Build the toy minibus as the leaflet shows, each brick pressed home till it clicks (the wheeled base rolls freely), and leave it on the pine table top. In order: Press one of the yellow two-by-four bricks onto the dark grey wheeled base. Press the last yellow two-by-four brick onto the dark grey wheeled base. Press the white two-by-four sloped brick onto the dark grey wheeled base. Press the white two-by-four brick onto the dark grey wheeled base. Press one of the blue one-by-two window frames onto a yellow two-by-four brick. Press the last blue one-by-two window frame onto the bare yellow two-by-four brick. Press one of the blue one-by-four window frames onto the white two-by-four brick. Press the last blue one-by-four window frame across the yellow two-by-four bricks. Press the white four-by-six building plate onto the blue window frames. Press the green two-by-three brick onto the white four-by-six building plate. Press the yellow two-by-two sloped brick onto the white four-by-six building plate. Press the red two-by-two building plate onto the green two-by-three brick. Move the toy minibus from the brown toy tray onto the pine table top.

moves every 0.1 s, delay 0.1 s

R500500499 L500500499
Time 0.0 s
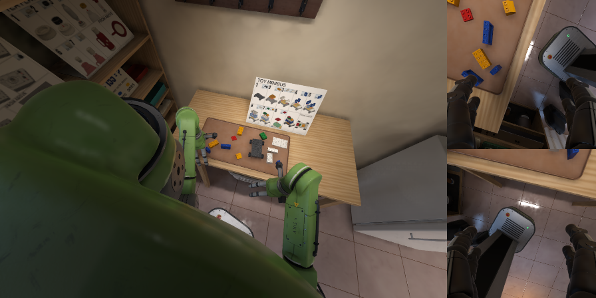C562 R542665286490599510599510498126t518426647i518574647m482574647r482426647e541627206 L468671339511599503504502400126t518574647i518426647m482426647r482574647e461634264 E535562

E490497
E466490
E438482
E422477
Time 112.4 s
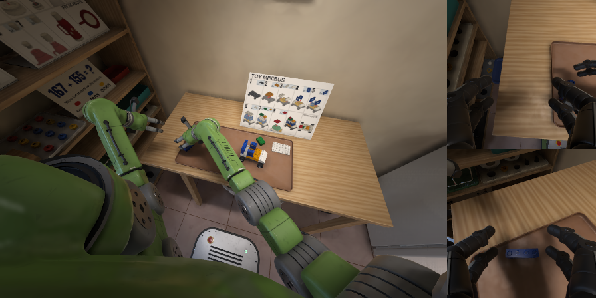C556 R445655371445572542560500580077t518454647i518546646m482546647r482454646e518610277 L409633372512582556598500478088t518552647i518449647m482448646r482552646e438610275 E515556

R501510499 L501499499
R501516499
R501519499t500503500i500497500m500497500r500503500
R501517499t500505500i500495500m500495500r500505500
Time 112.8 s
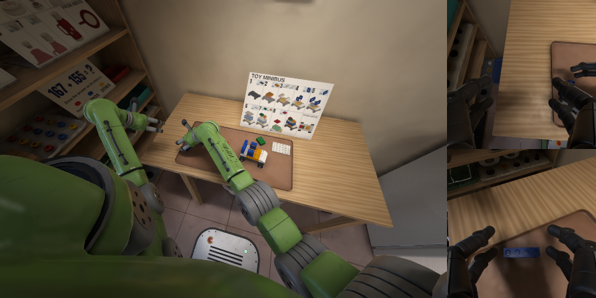C556 R445659371445572542560500580076t518454647i518546646m482546647r482454646e518611277 L409633372512582556598500478088t518552647i518449647m482448646r482552646e438610275 E515556

R501513498t500505500i500495500m500495500r500505500
R500506498t500505500i500495500m500495500r500505500
Rt500505500i500495500m500495500r500505500
R501499499t500501500i500498500m500498500r500502500
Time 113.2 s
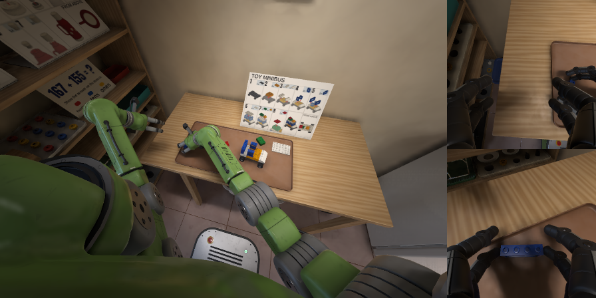C556 R445664371445572542560500580064t518460647i518540646m482540647r482460646e518613277 L409633372512582556598500478088t518552647i518449647m482448646r482552646e438610275 E515556

R501499499t500508499i500487499m500487499r500513499
Rt500517497i500476495m500475495r500525495
Rt500521495i500471492m500469492r500531492
Rt500494501i500509501m500499500r500501500
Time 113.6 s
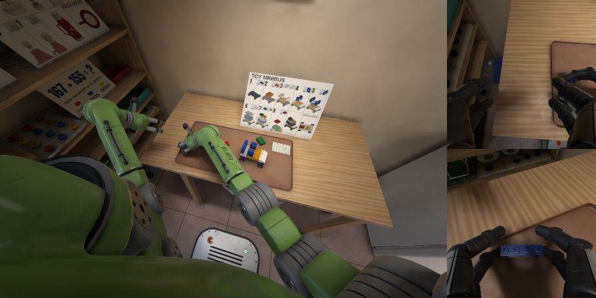C556 R445664371445572542560500580033t518473645i518523644m482537647r482463646e518613278 L409633372513582556598500478088t518552647i518449647m482448646r482552646e438610275 E515556

hold
hold
Ri500508501m500497500
R505498498
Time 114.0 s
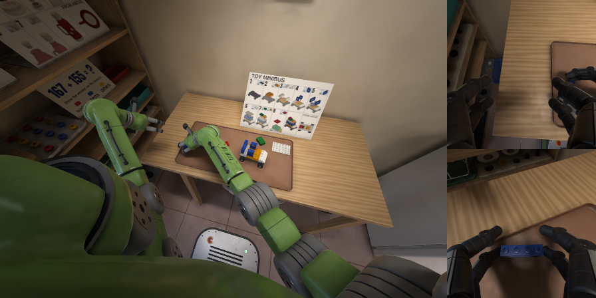C556 R445664371445572542560500580055t518464646i518535646m482539647r482462647e518613278 L409633372513582556598500478088t518552647i518449647m482448646r482552646e438610275 E515556

R511495497500499501500r500503500
R523491495500498501500m500496499
R536487492500497500500m500495499r500504500
R545483490500497500500t500503500i500496500
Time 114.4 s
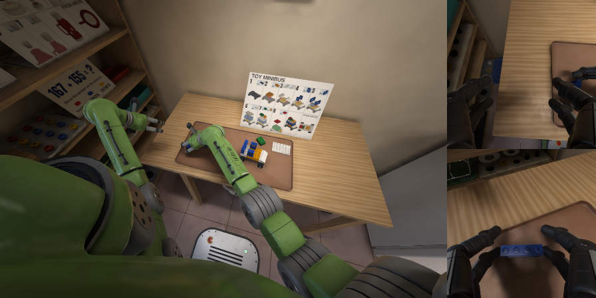C556 R451662370444572541559500581057t518463647i518536646m482538647r482461647e521614276 L409633372513582556598500478088t518552647i518449647m482448646r482552646e438610275 E515556

R548479489500496500500t500510499i500485498m500485498r500515498
R548477489500496500500t500519496i500474493m500473494r500528493
R548475489499496500500t500518495i500474492m500470492r500532491
R548474490499496500500t500492501i500512502m500497500r500504500
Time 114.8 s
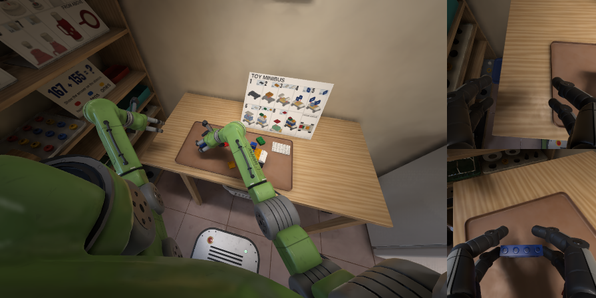C556 R470654366441571539555500584024t518478644i518518643m482537646r482463646e531616269 L409633372513582556598500478088t518552647i518449647m482448646r482552646e438610275 E515556

R549473490500496499500r500504500
R549474489500496499500t500486503m500496500
R549475489499496500500m500494500r500506500
R549478489499496500500m500493500r500507500
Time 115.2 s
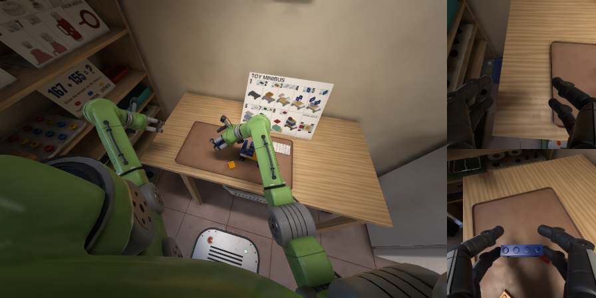C556 R490643361440571536551499586051t518466646i518533646m482538647r482462647e539614264 L409633372513582556598500478088t518552647i518449647m482448646r482552646e438610275 E515556

R549481490499496500500
R549486489499496500500m500492499r500508499
R549490489500496500500m500491499r500509499
R549496489500496500500m500490499
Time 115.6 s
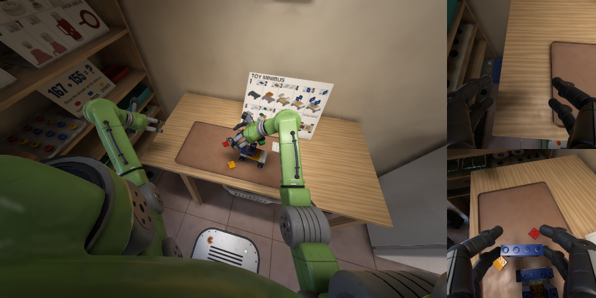C556 R509636357438571532546500589053t518466646i518534646m482538647r482462647e545611262 L409633372513582556598500478088t518552647i518449647m482448646r482552646e438610275 E515556

R549500490499496499500r500510498
R546504490499497499500m500489498
R542507491500497500500r500511498
R533508492500497500500m500488498r500512498
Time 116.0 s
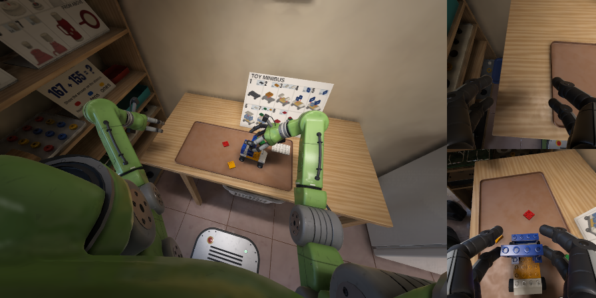C556 R528637353437572530542500591053t518466646i518534646m482537647r482462647e551609262 L409633372513582556598500478088t518552647i518449647m482448646r482552646e438610275 E515556

R522506494m500488498
R512503496m500487498r500513498
R505501498
Rm500486498r500514498
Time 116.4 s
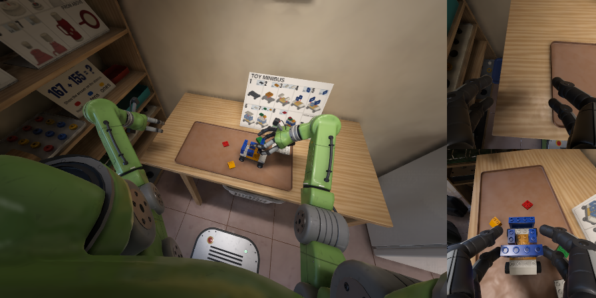C556 R536639352436572528540500592053t518466646i518534646m482537647r482462647e555609261 L409633372512582556598500478088t518552647i518449647m482448646r482552646e438610275 E515556

Rr500515497
Rm500485497
R501503499m500484497r500516497
R501510499
R501516499m500483497r500517497
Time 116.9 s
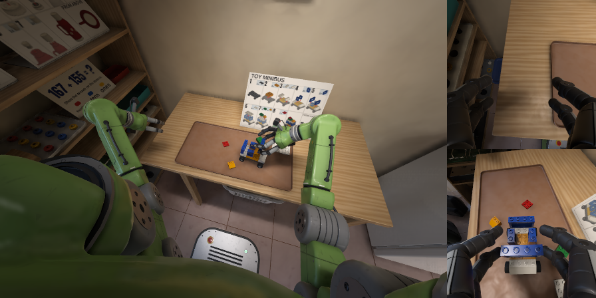C556 R537639352436572528540500592053t518466646i518534646m482537647r482463647e555609262 L409633372512582556598500478088t518552647i518449647m482448646r482552646e438610275 E515556

R501520499
R501519499m500482497r500518497
R500514499500500500500
R500508499m500481496r500519497
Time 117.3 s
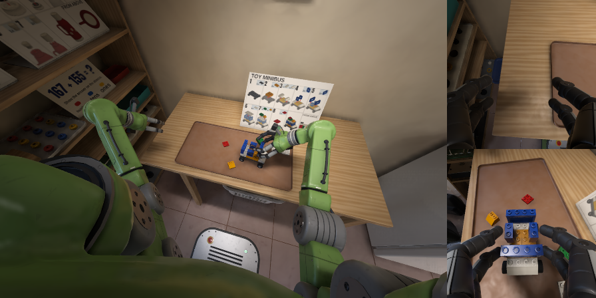C556 R537647352436572528540500592053t518466646i518534646m482537647r482463647e555612261 L409633372512582556598500478088t518552647i518449647m482448646r482552646e438610275 E515556

R500504498
Rm500480496r500520496
R501501499m500480496
R501502499m500479496r500521496
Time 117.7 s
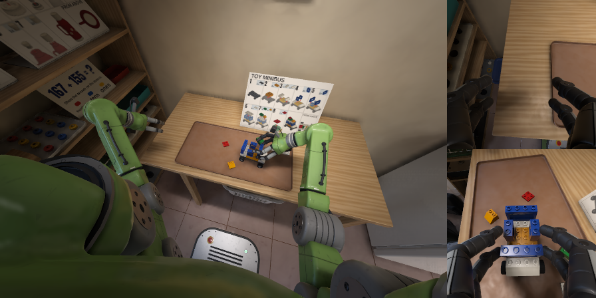C556 R537650352436572528540500592053t518466646i518534646m482537647r482463647e555613261 L409633372512582556598500478088t518552647i518449647m482448646r482552646e438610275 E515556

R500502499
R500503499m500478496r500522496
R500505499
R500506498m500477495r500523495
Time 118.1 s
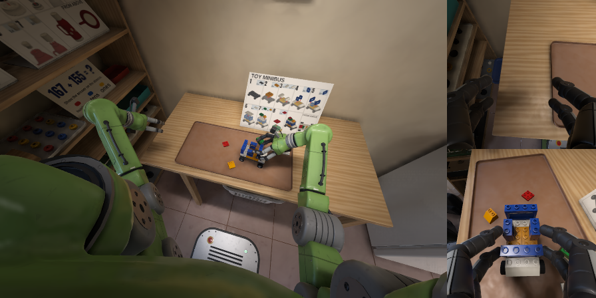C556 R537651352436572528540500592053t518466646i518534646m482537647r482463647e555614261 L409633372512582556598500478088t518552647i518449647m482448646r482552646e438610275 E515556

R500508498 L501499499
R500509498m500477495r500524495
R499509498m500476495
Rr500525495
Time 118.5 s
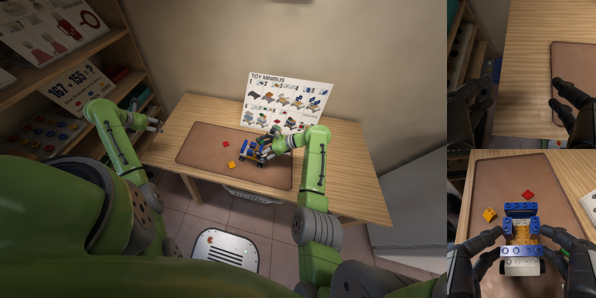C556 R537652352436572528540499592053t518466646i518534646m482537647r482463646e555615261 L409633372513582556598500478088t518552647i518449647m482448646r482552646e438610276 E515556

hold
R500507498m500475494r500526495
hold
Rm500474494
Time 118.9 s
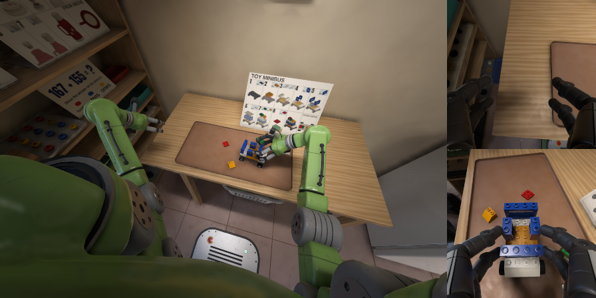C556 R537652352436572528540499592053t518466646i518534646m482537646r482463646e555615261 L409633373513582556598500478088t518552647i518449647m482448646r482552646e438610276 E515556

R500505498t500493500i500507500m500481496r500520496
R500501499t500488500i500512500m500487498r500513498
R500499499t500484500i500516500m500495500r500506500
Rm500498500r500503501
